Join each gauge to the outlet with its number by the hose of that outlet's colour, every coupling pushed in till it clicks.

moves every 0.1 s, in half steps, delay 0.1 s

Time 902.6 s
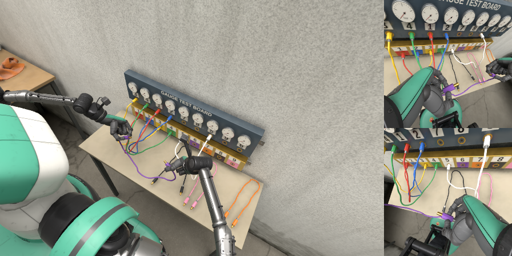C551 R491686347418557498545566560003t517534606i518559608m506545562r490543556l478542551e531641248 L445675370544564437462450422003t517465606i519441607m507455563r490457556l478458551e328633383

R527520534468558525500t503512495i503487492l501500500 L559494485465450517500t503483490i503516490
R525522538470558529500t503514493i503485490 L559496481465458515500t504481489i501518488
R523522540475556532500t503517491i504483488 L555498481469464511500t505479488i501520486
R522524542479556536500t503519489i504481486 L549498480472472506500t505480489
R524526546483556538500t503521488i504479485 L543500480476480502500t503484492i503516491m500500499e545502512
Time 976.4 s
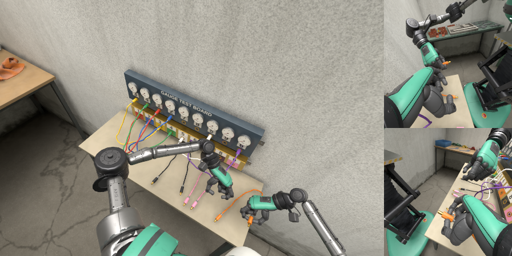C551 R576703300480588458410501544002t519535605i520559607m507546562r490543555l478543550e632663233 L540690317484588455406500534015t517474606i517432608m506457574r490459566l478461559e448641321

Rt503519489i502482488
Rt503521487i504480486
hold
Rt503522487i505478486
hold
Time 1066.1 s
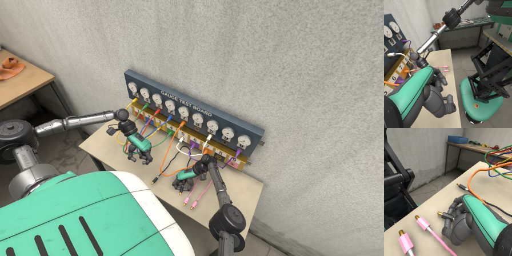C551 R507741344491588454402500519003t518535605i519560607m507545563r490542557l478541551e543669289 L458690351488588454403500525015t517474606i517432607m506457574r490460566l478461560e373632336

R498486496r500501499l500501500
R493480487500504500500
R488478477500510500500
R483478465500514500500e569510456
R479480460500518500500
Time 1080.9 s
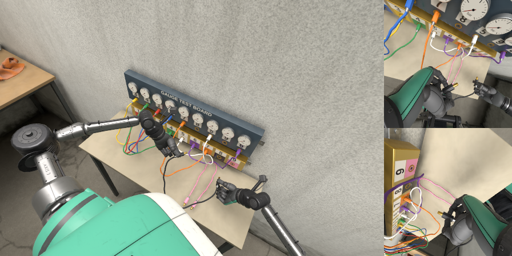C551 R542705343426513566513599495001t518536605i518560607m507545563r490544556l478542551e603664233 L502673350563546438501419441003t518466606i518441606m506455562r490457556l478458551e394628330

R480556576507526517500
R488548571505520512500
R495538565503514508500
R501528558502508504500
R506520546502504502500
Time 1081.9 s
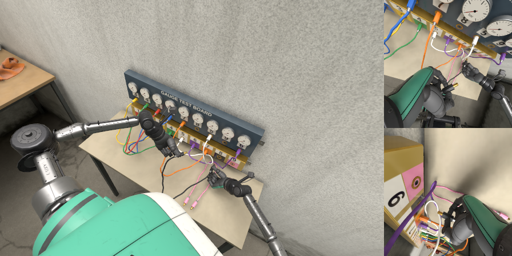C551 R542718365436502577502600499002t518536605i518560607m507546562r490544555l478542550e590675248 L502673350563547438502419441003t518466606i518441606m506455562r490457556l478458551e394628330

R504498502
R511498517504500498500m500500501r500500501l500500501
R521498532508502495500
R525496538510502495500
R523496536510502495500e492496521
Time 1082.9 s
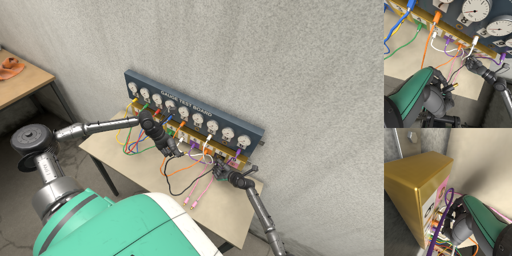C551 R549717376437499578505600506003t518535605i518560607m507546562r490544556l477542551e586674255 L502673350563547438502419441003t518466606i518441606m506455562r490457556l478458551e394628330

R504498506
R504500506
R502500506
R502498504502500500500
Rt502511495i503487493m500499501l501500500
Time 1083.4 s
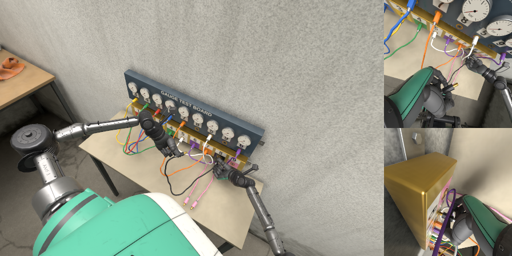C551 R549717377437499578505600506003t518535605i518560607m507546562r490544556l477542551e585674256 L502673350563547438502419441003t518466606i518441606m506455562r490457556l478458551e394628330

Rt502514493i503485491
Rt502516492i503483489
Rt502518490i502480486
Rt503520488i504479485
Rt503523486i505478484
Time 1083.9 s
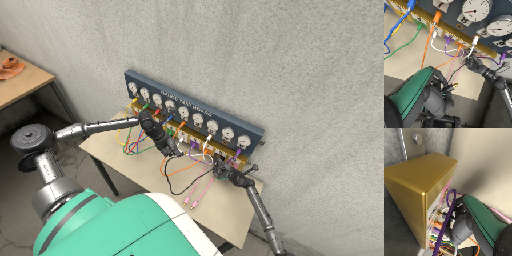C551 R550717377437499578505600506002t518536605i518559607m507545563r490544556l478542550e585675256 L502673350563547438502419441003t518466606i518441606m506455562r490457556l478458551e394628330

hold
Rt503522487
hold
hold
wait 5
R500500504
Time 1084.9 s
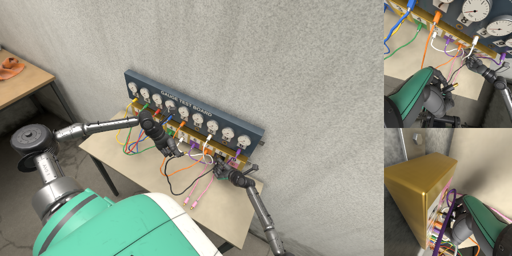C551 R550718377437499578505600506001t518536605i518560607m507545563r490544556l478542550e585675256 L502673350563547438502419441003t518466606i518441606m506455562r490457556l478458551e394628330

hold
R502500506
R502502506
R502500506
hold
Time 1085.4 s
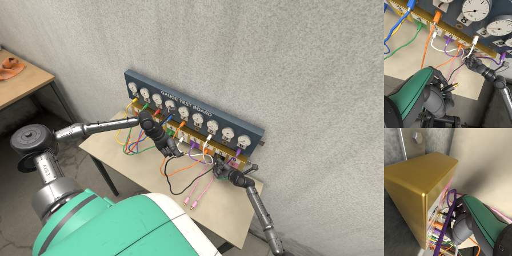C551 R549718378438499578505600506001t517536605i518560607m507545563r490544556l478542550e585675256 L502673350563547438502419441003t518466606i518441606m506455562r490457556l478458551e394628330

hold
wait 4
R505498508t505525483i506475480
R507498511t506529479i507472476
R509496515
R511494517t507529479
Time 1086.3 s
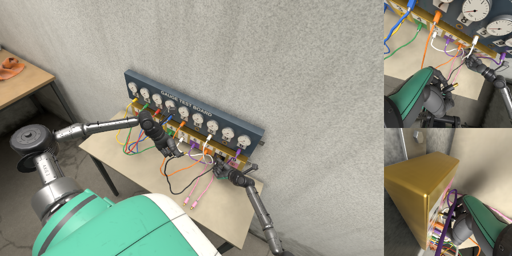C551 R549718378437499578505600506000t515537604i518560606m507545563r490544556l478542550e584675257 L502673350563547438502419441003t518466606i518441606m506455562r490457556l478458551e394628330

R514492519
R516490521
R518488523
R518490525
R518492525
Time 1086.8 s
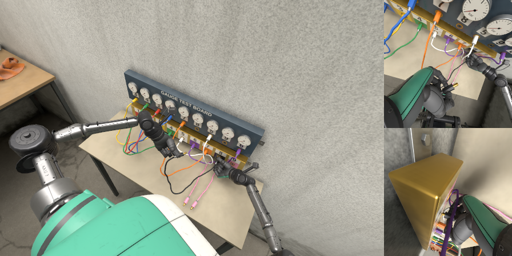C551 R551717380437499578505600506000t515539604i518562606m507545563r490544556l478542550e583674259 L502673350563547438501419441003t518466606i518441606m506455562r490457556l478458551e394628330

R516492521
hold
hold
hold
hold
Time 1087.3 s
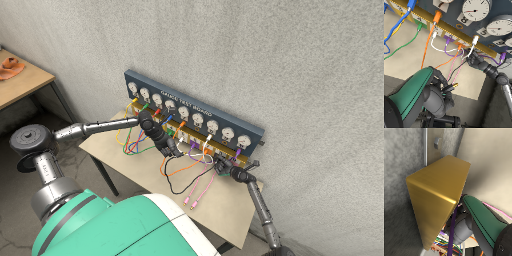C551 R552717382437499578505600506000t516539604i518563606m507545563r490544556l478542550e582674260 L502673350563547438501419441003t518466606i518441606m506455562r490457556l478458551e394628330

hold
hold
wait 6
Rt506526479i507469478
R508498505498500500500t505523484i506472482m500500501r500499501l501499501
R504502500494500502500t503510494i503484492m500501504r500498504l501498503
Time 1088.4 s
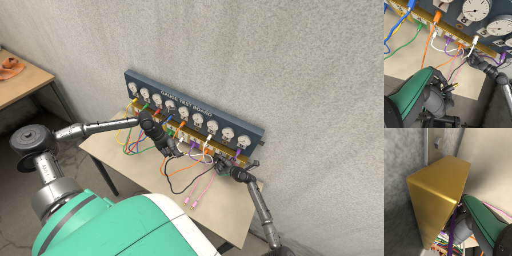C551 R552717382437499578505600505000t516539604i518562606m507545563r490543556l478542551e582674260 L502673350563547438501419441003t518466606i518441606m506455562r490457556l478458551e394628330

R502504496492500503500t502493502i500501500m499500507r500499505l501498506
R500506494492500505500t501487503i498506501m500498508r500499505l501498507
R498504494t501487503i498508501m500499506l500499505
R495502492t500491501i499505501m500500504r500500503l500500503
R493500493t500498500i500501500m499500505r500500502
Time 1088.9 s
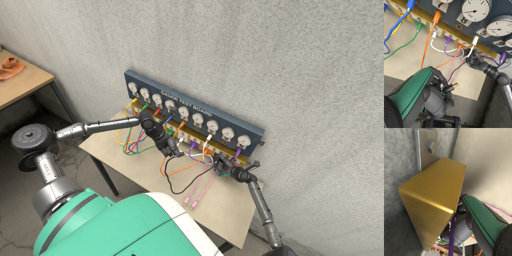C551 R552718381438501578502600500017t517524607i517569608m506544572r490541563l478539559e583673260 L502674351563547438502419441003t518466606i518441606m506455562r490457556l478458551e394628330

R491500491t500501499m499500505r500500502
R489498483m500500505
R484498477r500499501
R482498473t500501500r500499501
R484500473m500500499
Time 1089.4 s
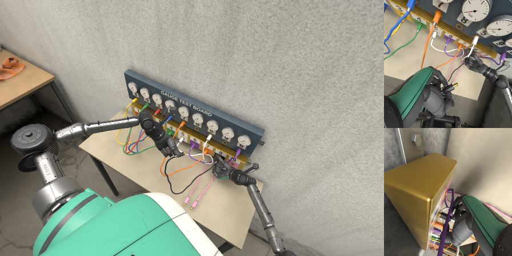C551 R549718376437501578502600500016t517525606i517569608m506543578r490541565l478539559e586674256 L502673350563546438502419441003t518466606i518441606m506455562r490457556l478458551e394628330

R491500483
Rm500500498r500500501
Rm500500498
R500500500
hold
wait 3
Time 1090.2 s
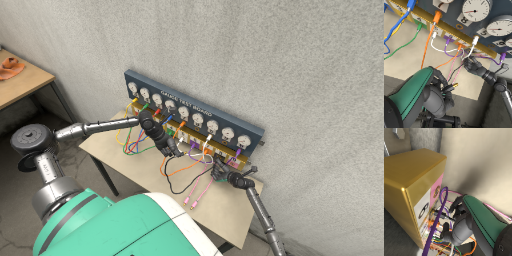C551 R547718374437501578502600500015t517526606i517568608m506543575r490541566l478539559e587675254 L502673350563547438502419441003t518466606i518441606m506455562r490457556l478458551e394628330

Rt500501500i500499500
Rt500505500i500495500
hold
Ri501495500
Ri501495500
Rt500501500i501495500
Rt500502500i500495500
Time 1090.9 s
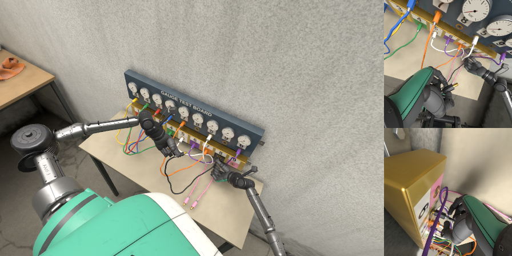C551 R547718374437501578502600500005t517531606i518560608m506543575r490541566l478539559e587675254 L502673350563547438502419441003t518466606i518440606m506455562r490457556l478458551e394628330

Rt500503500i500495500
Rt500503500i500495500
Rt500504500i501495500
Ri500499500
Rt501508495i502491494m500500499r500500499
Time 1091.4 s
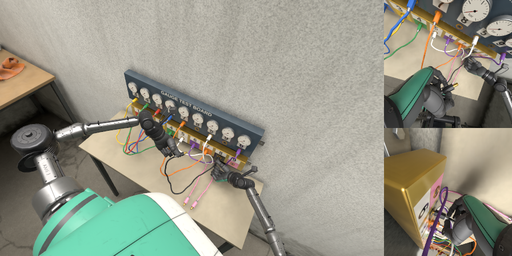C551 R547718374437501578502600500000t517535607i519555609m506543574r490541566l478539559e587675254 L502673350563547438502419441003t518466606i518440606m506455562r490457556l478458551e394628330

Rt503521486i505479484m500500497r500500497l501500498
Rt505530475i507472473
Rt505530475i507471473m500500497r500500497l501500497
Rm500500497r500500497
Rm500500497r500500497l500500498
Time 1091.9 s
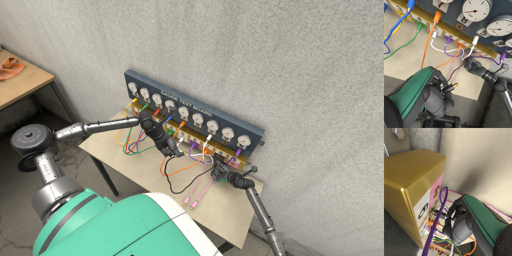C551 R547718374437501578502600500000t518538605i519554607m506543571r490540563l479539557e587675254 L502673350563547438502419441003t518466606i518440606m506455562r490457556l478458551e394628330

Rt505529475m500500497r500500497l500500498
Ri508470473m500500497l500501498
Rm500500497r500501497l500501498
hold
R502498502m500500497r500501498l500501498
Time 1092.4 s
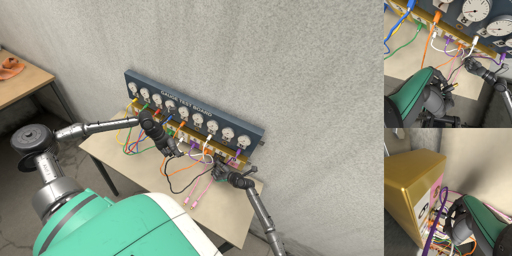C551 R547718374437501578502600500000t518539605i519555607m506543566r490541558l478540553e587675254 L502673350563547438502419441003t518466606i518440606m506455562r490457556l478458551e394628330

R505496508 Lt501490496i502510495
R507494511e499490512
R511494515500500500500i508469473m500502499r500501499l500501499
R514492519
R516492521
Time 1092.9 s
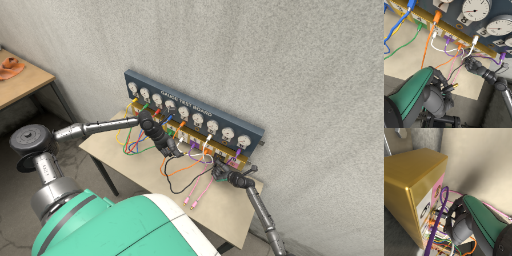C551 R547718374437502578502600499000t516540604i519556607m506545563r490542557l478542551e586673256 L502673350563547438501419441003t517466606i519441607m506455562r490457556l478458551e394628330

R518490525
R520490526
R520490526
hold
R516494521t507526478r499501499
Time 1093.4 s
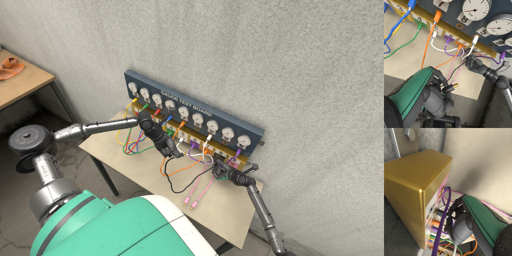C551 R548717376437502578501600499000t516541603i518558607m506545563r490542556l478542551e585673257 L502673350563547438501420441003t517466606i519441607m506455562r490457556l478458551e394628330

hold
hold
hold
hold
hold
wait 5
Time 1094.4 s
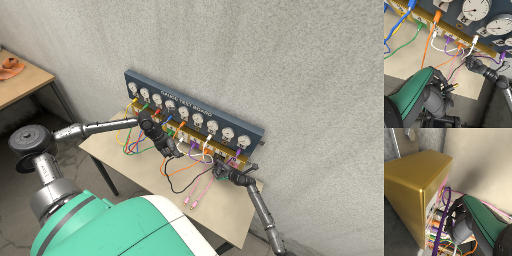C551 R548717376437502578501600498000t516542603i518558607m506545563r490543556l478542551e586673257 L502673350563547438501420441003t517466606i519441607m506455562r490457556l478458551e394628330

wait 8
Lt503489495
R516494521t507526479i508469476
R513496517t506518487i506475483m500499503r500499502l500499501 L505502512500490502500
R509498511t503501499i501493496m500498507r500498506l501498505 L505500518502480506500
R507498507t502487502i499508501m500500508r500499506 L508496525503468510500
R504498504t501486503i498512501m500500504r501498505 L509494533503460512500
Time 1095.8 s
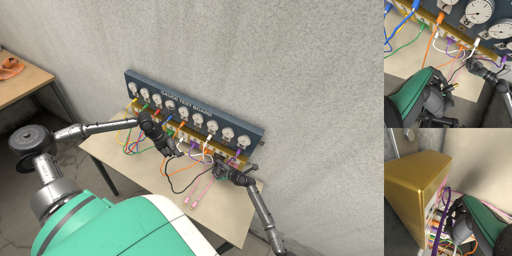C551 R548717376437502578501600499000t516539604i519558607m506544568r490541560l478540554e586673256 L502673352568549445509420440003t518466606i519441607m506455562r490457556l478458551e394627330

R504500502t501485503i499512501m500500502r501498504l500500502 L511492539503452514500
R498502496t500494501i499507500m500499504r500499503e500504498 L512490543503444516500e524478520
Rt500499500i500501500l500500502e502500500 L512494547501442518500
R498498494i500498500r500501501 L512504551499444518500
R498498478r500501501 L518526551499454514500
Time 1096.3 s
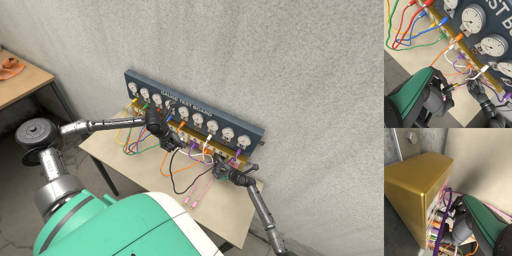C551 R549717376437501578502600500016t517525606i517570608m506543574r490540565l478540558e586673256 L506672364577560480545425451003t518466606i519440607m506455562r490457556l478458551e401623335

R496498456500498498500l500500501 L520544549499464510500
R496492432500492494500 L519552541498476506500
R495482418501486488500l500499501 L515548531500486504500t502487493i502512493
R496470404502476480500 L510542521500494502500t503484492i503515492
R496460400504466474500l501499501 L507532515t503482490i504516490
